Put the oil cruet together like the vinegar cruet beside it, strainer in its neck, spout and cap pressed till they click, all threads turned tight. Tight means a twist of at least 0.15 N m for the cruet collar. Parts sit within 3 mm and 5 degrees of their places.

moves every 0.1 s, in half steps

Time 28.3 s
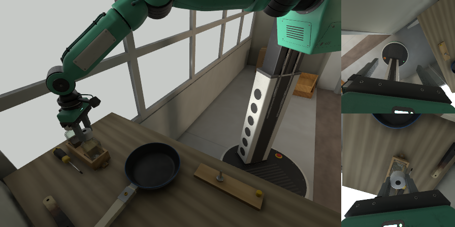C536 R416600364500600499492499400040e489498398 L662522355501600500402501481110e710406405

R503504503501542501500
R503504503501586501500
R503504503500606503500
R501504501500608503500
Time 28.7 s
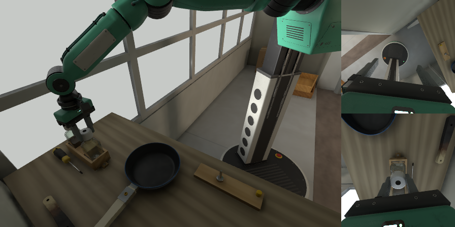C536 R416600364500600499446500416040e489498398 L662522355501600500402501481110e710406405

R501504501500608503500
R501504501500610503500
R501504501500610503500
R501504501500608503500
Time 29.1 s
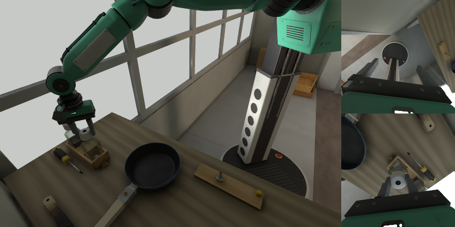C536 R416600364500600500402500478040e489498397 L662522355501600500402501481110e710406405

R501504501500608503500
R501504501500610503500
R501504501500610503500
R501504501500610503500
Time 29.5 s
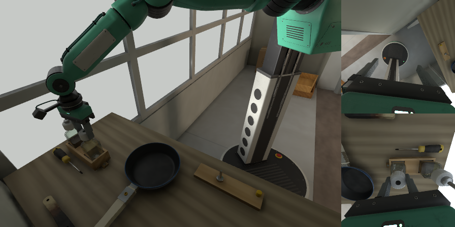C536 R416600364500600500415501553040e489498397 L662522355501600500402501481110e710406405

R501504501500608503500
R501504501500608503500
R501504504500610503500
R501504504500610503500
